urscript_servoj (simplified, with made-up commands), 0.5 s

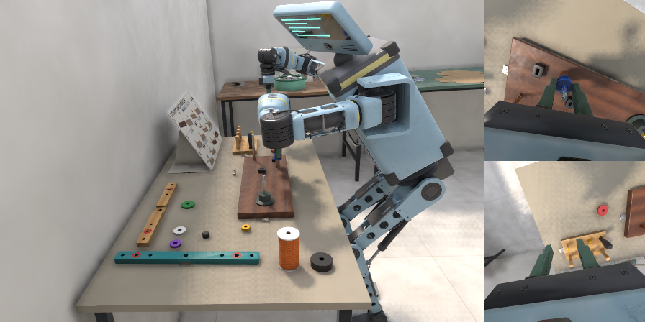R joints 128 71 -77 122 -77 105 -127, 410 -339 212, 0 1 -100, 0 100 1, 46. L joints 116 21 -88 119 86 -92 107, 387 37 85, 0 0 -100, -17 98 0, 30. Torso joints 342. Base. Camera 420 1377 617, 8 -92 -38, -100 -5 -7
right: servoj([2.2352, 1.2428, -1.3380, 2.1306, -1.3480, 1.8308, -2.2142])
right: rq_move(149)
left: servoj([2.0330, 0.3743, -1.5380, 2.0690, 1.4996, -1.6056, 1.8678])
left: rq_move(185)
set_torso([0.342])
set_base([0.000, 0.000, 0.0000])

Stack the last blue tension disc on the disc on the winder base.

left: servoj([2.0240, 0.3737, -1.5484, 2.0740, 1.4818, -1.5998, 1.8738])
left: rq_move(92)
